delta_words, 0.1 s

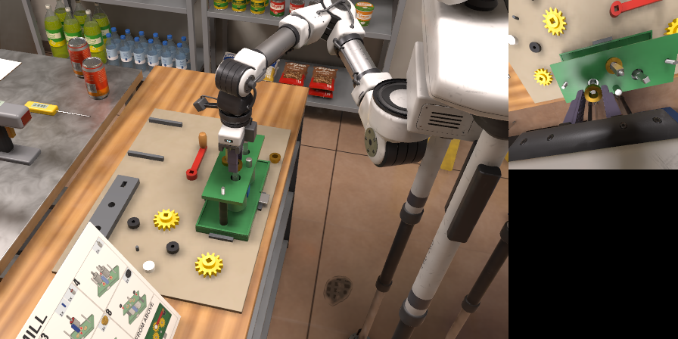R -23 756 837, 0 100 0, 22 0 98, 30. Base. Camera 938, 2 68 73, 100 -3 0

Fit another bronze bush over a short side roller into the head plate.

R down 5 close 30
